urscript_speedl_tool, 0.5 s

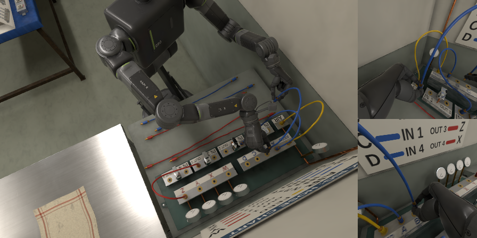R 309 894 220, 65 72 -25, -33 -4 -94, 0, tips 16 36 124, 16 58 125, 7 45 63, -10 43 56, -22 42 51. L 379 883 445, -20 72 -67, -96 0 28, 2, tips 16 -35 124, 16 -58 126, 7 -45 63, -10 -43 56, -22 -42 51. Base. Camera 1076, -6 93 37, 100 7 0

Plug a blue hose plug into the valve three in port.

speedl(in_tool([-0.013, -0.002, 0.049, 0.00, 0.00, 0.01]), a=5) # right
rq_move(255) # right
set_thumb([-0.004, -0.020, 0.015]) # right
set_index([-0.005, 0.019, 0.015]) # right
set_middle([0.000, 0.002, -0.003]) # right
set_ring([0.001, 0.002, -0.002]) # right
set_little([-0.001, 0.002, -0.002]) # right
speedl(in_tool([0.000, 0.001, -0.001, 0.00, 0.00, 0.00]), a=5) # left
rq_move(255) # left
set_thumb([0.000, 0.000, 0.000]) # left
set_index([0.000, 0.000, 0.000]) # left
set_middle([0.000, 0.000, 0.000]) # left
set_ring([0.000, 0.000, 0.000]) # left
set_little([0.000, 0.000, 0.000]) # left
set_base([0.000, 0.000, 0.000])
